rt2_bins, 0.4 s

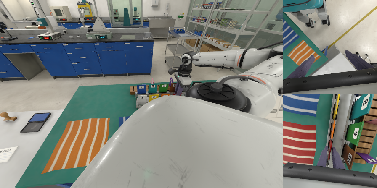R 129 -623 91, 0 0 -100, 54 -84 0, 18. L 406 173 338, 0 0 -100, 0 100 0, 128. Base. Head -62 42. Camera 109 -74 550, 35 -66 -67, -88 -47 0

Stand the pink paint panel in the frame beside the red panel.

0 128 128 141 128 128 128 219 128 128 128 128 128 128 0 128 128 128 128 128
